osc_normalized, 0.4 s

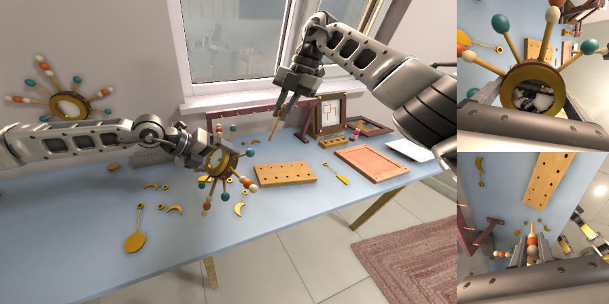R 573 -113 282, -11 25 -96, -66 -75 -12, 20. L 456 56 181, 29 -71 -64, -4 -68 73, 105. Base. Camera 126 8 486, 77 7 -63, 9 -100 0

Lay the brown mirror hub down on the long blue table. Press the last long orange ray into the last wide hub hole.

[-0.246, 0.156, 0.105, 0.416, 0.187, -0.001, 1.00, 0.000, 0.000, 0.000, 0.000, 0.000, 0.000, -0.72, 0.000, 0.000, 0.000]
